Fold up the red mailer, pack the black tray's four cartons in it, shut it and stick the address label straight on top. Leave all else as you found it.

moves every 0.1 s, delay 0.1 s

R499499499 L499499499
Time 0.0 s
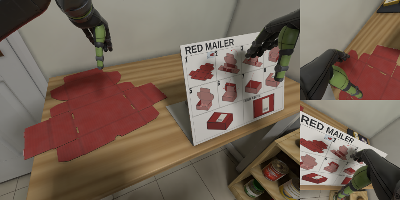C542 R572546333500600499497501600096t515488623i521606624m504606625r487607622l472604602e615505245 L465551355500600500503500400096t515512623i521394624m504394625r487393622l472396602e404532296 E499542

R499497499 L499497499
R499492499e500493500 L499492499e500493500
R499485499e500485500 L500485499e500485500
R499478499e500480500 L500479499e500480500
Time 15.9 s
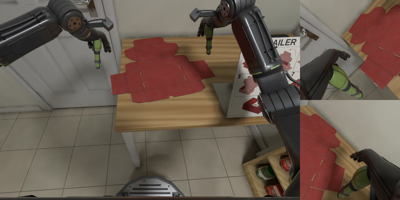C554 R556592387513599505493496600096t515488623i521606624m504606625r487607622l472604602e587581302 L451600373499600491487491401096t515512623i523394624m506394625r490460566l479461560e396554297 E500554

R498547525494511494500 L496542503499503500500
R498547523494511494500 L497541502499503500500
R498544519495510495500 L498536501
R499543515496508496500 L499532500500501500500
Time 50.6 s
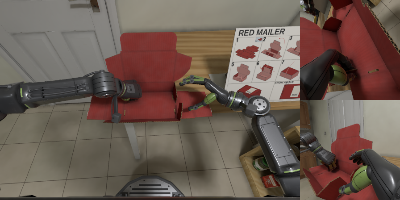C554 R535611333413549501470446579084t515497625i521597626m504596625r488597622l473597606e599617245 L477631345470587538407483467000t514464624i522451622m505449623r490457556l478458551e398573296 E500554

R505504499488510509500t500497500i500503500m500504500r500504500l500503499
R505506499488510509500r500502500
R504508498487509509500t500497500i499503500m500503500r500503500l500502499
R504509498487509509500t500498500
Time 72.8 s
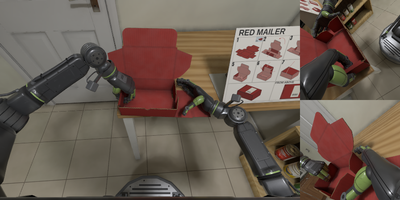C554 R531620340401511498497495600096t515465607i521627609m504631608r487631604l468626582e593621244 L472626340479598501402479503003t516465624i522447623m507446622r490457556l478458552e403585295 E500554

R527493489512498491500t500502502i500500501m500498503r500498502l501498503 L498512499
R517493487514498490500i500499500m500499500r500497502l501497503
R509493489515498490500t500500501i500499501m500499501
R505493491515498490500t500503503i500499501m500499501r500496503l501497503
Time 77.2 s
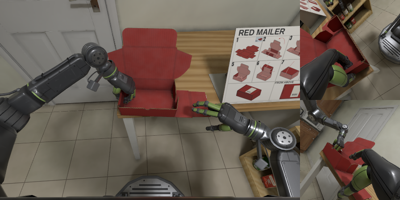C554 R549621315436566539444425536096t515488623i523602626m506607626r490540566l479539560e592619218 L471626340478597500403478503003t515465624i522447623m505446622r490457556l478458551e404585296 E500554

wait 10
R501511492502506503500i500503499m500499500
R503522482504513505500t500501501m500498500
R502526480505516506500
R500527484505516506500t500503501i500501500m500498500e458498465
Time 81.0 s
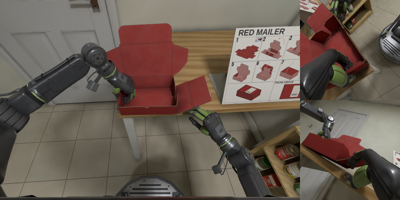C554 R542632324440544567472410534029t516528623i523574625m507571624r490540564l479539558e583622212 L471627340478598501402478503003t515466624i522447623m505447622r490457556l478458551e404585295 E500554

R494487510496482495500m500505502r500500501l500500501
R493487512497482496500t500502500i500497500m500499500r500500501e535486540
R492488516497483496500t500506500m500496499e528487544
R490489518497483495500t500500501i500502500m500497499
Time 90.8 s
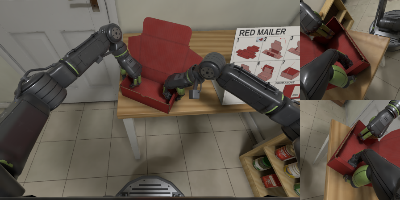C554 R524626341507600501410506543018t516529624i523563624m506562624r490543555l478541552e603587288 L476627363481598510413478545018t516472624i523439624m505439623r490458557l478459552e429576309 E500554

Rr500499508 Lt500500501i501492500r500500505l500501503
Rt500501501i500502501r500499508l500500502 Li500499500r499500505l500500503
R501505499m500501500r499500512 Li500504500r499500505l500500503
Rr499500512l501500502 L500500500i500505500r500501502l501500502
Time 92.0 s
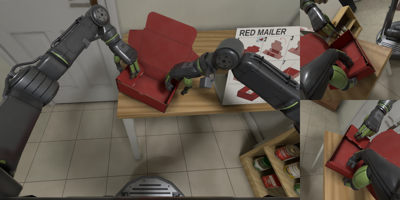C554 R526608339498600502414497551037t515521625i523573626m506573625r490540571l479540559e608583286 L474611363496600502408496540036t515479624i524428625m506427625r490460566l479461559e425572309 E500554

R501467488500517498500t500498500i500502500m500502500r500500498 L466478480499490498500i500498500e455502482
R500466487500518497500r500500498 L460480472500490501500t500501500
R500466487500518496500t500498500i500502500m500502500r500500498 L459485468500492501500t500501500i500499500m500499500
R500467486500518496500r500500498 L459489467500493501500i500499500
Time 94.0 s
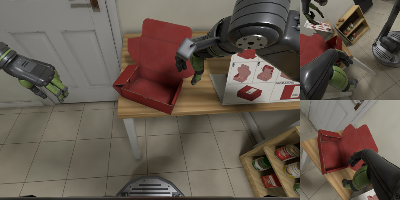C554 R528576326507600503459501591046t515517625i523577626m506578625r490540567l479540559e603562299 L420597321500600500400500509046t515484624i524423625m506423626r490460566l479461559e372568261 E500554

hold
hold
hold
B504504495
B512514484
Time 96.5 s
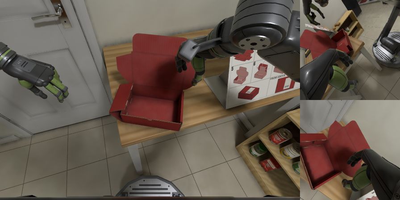C554 R528577325506600503455500589046t515517625i523577626m506578625r490540567l479540559e604563298 L421597322504600499401504509046t515484624i524422625m506422626r490460566l479461559e372568261 E500554

R505515494499482501500 L514510511499500484500i500498500m500498500
R504516495499482501500t501506499i500497499m500497499r500500499 L514510510499500484500
R503517496499482501500t500501500i500499500m500499500 L514510509499500485500t500502500
R503519496499482502500t500505500i500497500m500498500 L515510508498501485500i500499500m500499500
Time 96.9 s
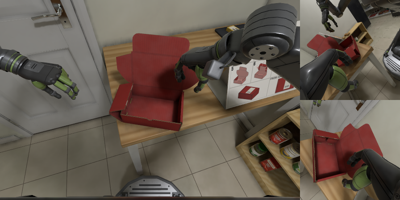C554 R529583323505600502432501574042t515519624i523576625m506576625r490540566l479540559e611569290 L427603327528596498404528509050t515486624i524420625m507420626r490460566l479461559e375575263 E500554

R503520497499482502500t500499500i500501500m500501500 L516510508499500485500i500498500m500499500
R502521498499482501500t500504500i500498500m500498500 L516509506499500485500m500499500
R502522498499482501500t500500499i501500500m500500501 L516509505499500484500t500502500m500498500
R502523499499482501500t500505499i500497500m500498500 L517509505499500484500i500499500
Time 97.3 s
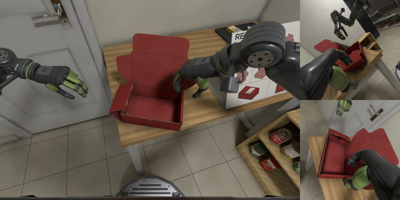C554 R530593322502600502415501552038t515521624i523574625m506575625r490540566l479540559e614574284 L435607330549587495413549508053t515487624i524418625m507419626r490460566l479461559e379583266 E500554

R501523499499483501500t500499500i500501500m500501500 L518509504498500485500i500499500m500498500
R501524499499483501500t500503500i500498500m500498499 L518509503498500485500i500499500
R501526499499484500500t500500501i500497500m500495500 L518509502499500485500t501501500i500498500m500499500e514517505
R500530501500489498500t500506499m500496499 L518509501499500485500
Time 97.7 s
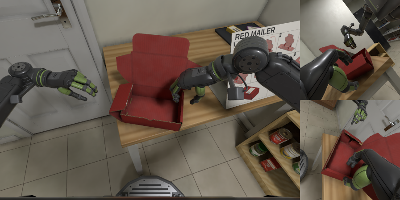C554 R530603322500600500404500528035t515523624i524573625m506574625r490540566l479540559e615579281 L443611333568573493428569507057t514489624i524417625m507417626r490460566l479461559e386592268 E500554

R498533502500494497500t500502500i500496500m500497500 L518508501499501485500
R498530501499498496500t500502500i500499500 L520509499499502487500t500501500
R500525500499500496500t501509498i499495499m500496499r500501498l500500498 L523509498499504490500
R500522499500500497500t500507500i500490500m500491500r500501500l500499500 L525508497499505492500
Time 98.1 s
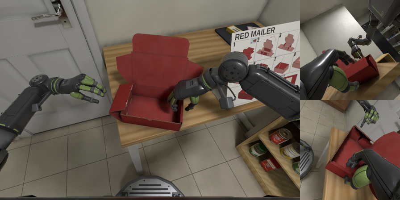C554 R530617322504600499402505517027t515527624i524569625m506570625r490540566l479540559e612584280 L452615333583556491445583506058t515490624i524416625m507416626r490460566l479461559e393600270 E500554

R500520499500500497500t500508501i500489500m500490501r500500501 L524506497499504493500
R500511500t499500501i500499500m500496501l500500501 L515503498499502496500
Rt500508497i499498498m500498498r500500501l500501499 L505501499500501499500
Rt502518493i499494497m499495496r500501499l501501498
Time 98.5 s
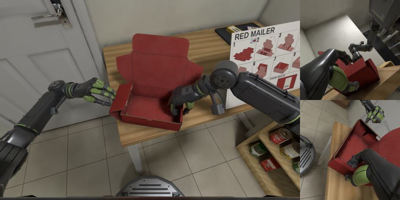C554 R529624323508600499402508517011t515534625i524559625m506560625r490540563l479539559e611586281 L461618332587547485454588508059t515490624i524416625m507416626r490460566l479461559e400605273 E500554

R502504499t502520492i499492497m499494496r500501498l501501497
Rt502520492i499494498m500495498r500501498
R501503499499500499500t502521491i499492497m500495498r500501498l500500498
R500508499498500494500t502522491i499490497m500494498r500501498l500500498
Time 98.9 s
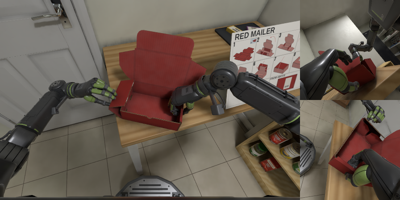C554 R530625323509600499402509517005t516537623i523557623m506557622r490542560l479540556e611586281 L461618332587547485454588508059t515490624i524416625m507416626r490460566l479461559e401605273 E500554

R499512499497500489500m500493498r500501498l500500498
R500512498498501491500i498491497r500500498l500501498
Rt502523490r500500498l500501498
R503511498
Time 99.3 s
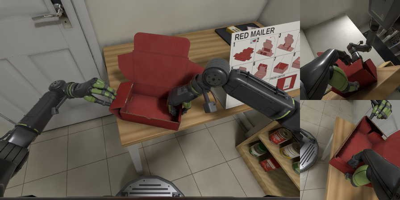C554 R529626323519598498403519517004t516537623i523556623m506556622r490543558l478541554e607586286 L462618332587547485454588508059t515490624i524416625m507416626r490460566l479461559e401605274 E500554

R504511498498500499500l500501498
hold
hold
hold
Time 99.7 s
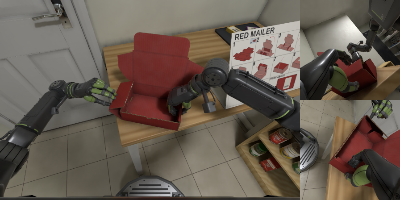C554 R529626323519598497403519517004t516537623i523556623m506556622r490543556l478542551e607586286 L461618332587547485454588508059t515490624i524416625m507416626r490460566l479461559e401605274 E500554

hold
L501500501
L501500502
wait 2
L512496504500502501500
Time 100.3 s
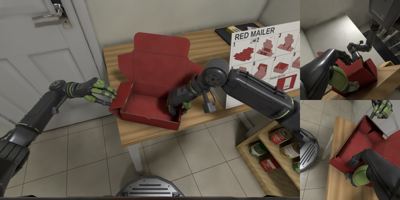C554 R529626323519598497403519517004t516537623i522556623m506556622r490543556l478542551e607586286 L461618333587547485454588508059t515490624i524416625m507416626r490460566l479461559e401605274 E500554

L521493507500504501500t500499500i500501500e509497515
L521492506501503503500t500493500i500504500m500503499r500500499
L516492502501501504500t500495500i500505500m500505500r500501500
L513493500501500505500t500494500i500503500m500503500r500500499
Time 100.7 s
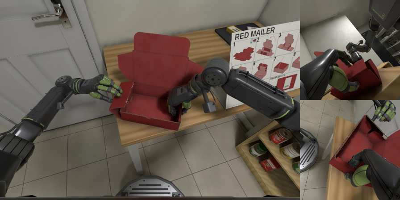C554 R529626323519598497403519517004t516537623i522556623m506556622r490543556l478542551e607586286 L468616335585549482452587510056t515489624i524417625m507417625r490460566l479461559e404604278 E500554

L511495499501499506500t500495500r500500498l500500499
L513497499502499508500t500492499i500503500m500503499l500500498
L515499498502500511500m500504499r500499498l500500498
L513501499503500514500t500494500i500504500m500504500l500500498
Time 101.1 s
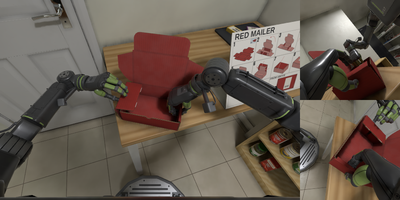C554 R529626323519598497403519517004t516537623i522556623m506556622r490543556l478542551e607586286 L473614335580557484444582512047t516484624i524421625m507421625r490460564l479461558e403603279 E500554

L510502500503500516500t499494500i500504500m500503500
L509503500504500517500t499495500m500503500r500500499
L508504500504500517500t498503500i500501500m500500501r500501503l500500502
L507504500504499517500t498505500i500499500e494485508
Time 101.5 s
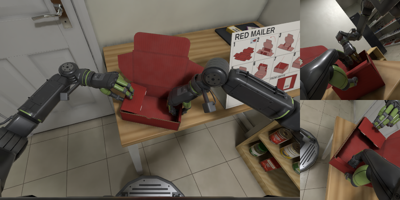C554 R529626323519598497403519517004t516537623i522556623m506556622r490543556l478542551e607586286 L477616335565575486427566516036t516478624i524426625m507426625r490459563l479461557e400599281 E500554

L507504499503500517500r500500502e495485509
R503510498 L506504499503500518500t499503501r500500501l500500501e497486510
L506505499504500518500e499487510
L506504499504500517500
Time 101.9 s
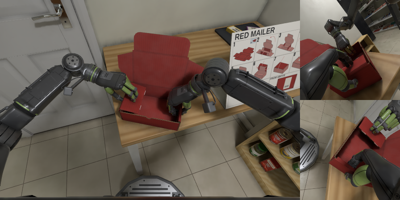C554 R529626323519598497403519517004t516537623i522556623m506556622r490543556l478542551e607586286 L478618335542590491412543518043t515483624i524425625m507425626r490460566l478461559e398592285 E500554

L506505499504500517500t500497499m500501499
L505505499504500518500i500501500
L504505499504500518500i499500500
L503504499504500517500t501492500i500503500m500503500r500500499
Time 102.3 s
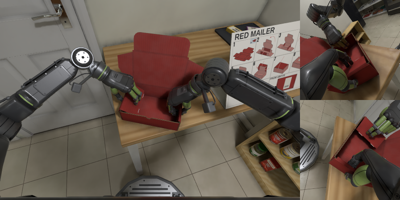C554 R529626323519598497403519517004t516537623i522556623m506556622r490543556l478542551e607586286 L479621334517599497404517521042t514483624i524425625m507426625r490460566l478461559e400587290 E500554

L503504499503500516500t502484498i499507499m499507499r500500497l501500498
L501502500502499510500t503473493i499513497m499513496
L499500500t503467489i499515496m499516494r500500497l501500497
L499499499i499510497m500511496r500500497
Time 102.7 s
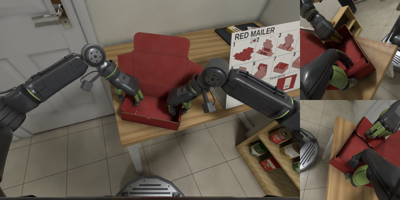C554 R529626323519598497403519517004t516537623i522556623m506556622r490543556l478542551e607586286 L479623335495600501402495520028t515476624i523432624m506432624r490460564l479461558e403583295 E500554

L502499499t503470489i499510498m500509498r500500497l500500498
L503499499m500507499r500500497l500500498
Li500507498r500500497l500499498
L504498498t502478491i500503499m500503499l500499498
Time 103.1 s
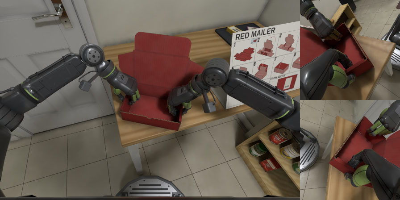C554 R530626323520598497403520517004t516536623i522556623m506555622r490543556l478542551e607586286 L477623335494600502402494520006t515465622i522443622m506443621r490460560l479461555e402583294 E500554

L504498498r500499498l500499498
L503499499t502480492m500502500l500499498
L502499499499501498500t503475489i499508498m500508498r500499498
L502499499t503474488i499510497m500509497r499499499l500499499
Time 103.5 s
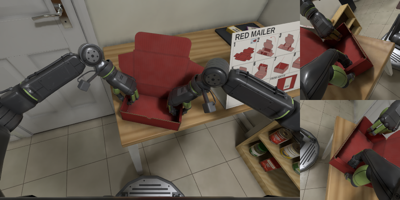C554 R529626323519598497403520517004t516536623i522556623m506556622r490543556l478542551e607586286 L476623335494600502402494520004t515463622i522444622m506443622r490459558l478459552e402583294 E500554

L501499499t502473488i499511496m499511496r499499499
Lt502472488i498512496r500498499
L501498499500500499500t502474488i498511496
Lt502473488m500511495r500499499
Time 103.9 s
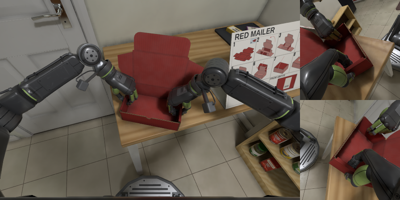C554 R529626323519598497403519517004t516537623i522556623m506556622r490543556l478542551e607586286 L476623335495600501402495520003t515462622i523444623m506444623r490458556l478458551e401583294 E500554

Lt503472487i499512495m500512494
L502499499499500498500
L501499499498500492500
L499499500497501486500
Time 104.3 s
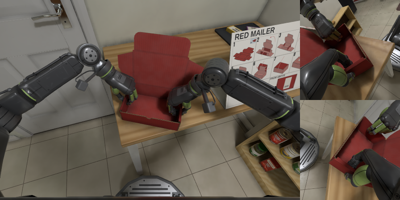C554 R529626323519598497403519517004t516536623i522556623m506556622r490543556l478542551e607586286 L476623335497600501402497520003t515462623i523444624m506444623r490457556l478458551e401583293 E500554

L499499500496501483500
L499499500497500484500
L500499499498500490500
L502499499
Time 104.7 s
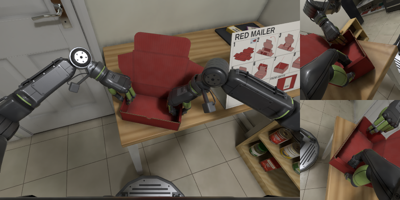C554 R529626323519598497403520517004t516536623i522556623m506556622r490543556l478542551e607586286 L475623335518598496404519520003t515461623i523443624m506443624r490457556l478458551e398588288 E500554

Lt502473487i497514494m499513493
L503499499500500499500
hold
L503499499500500500500t501476489i498512495m498510495
L503499499501500505500t500482492i499509496m498508496
